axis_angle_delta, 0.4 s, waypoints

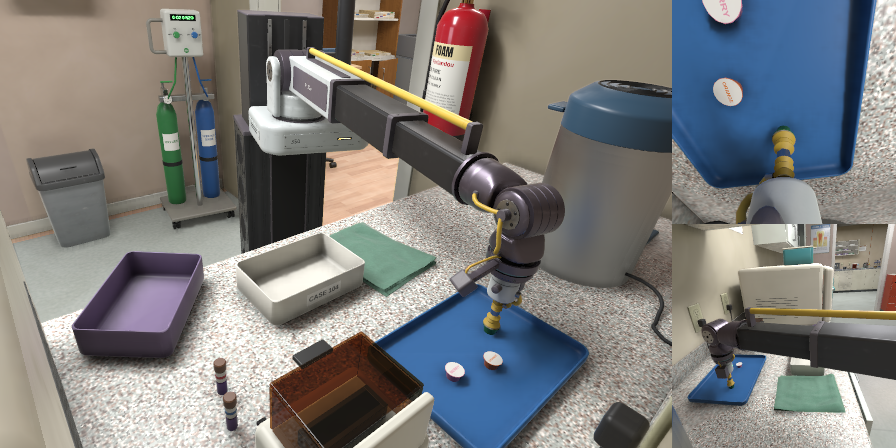R 920 48 920, 0 0 -100, -92 -39 0, 40. Camera 1282 -374 1350, -80 34 -49, 36 93 6

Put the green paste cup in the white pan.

position: 0.0 0.0 -0.5
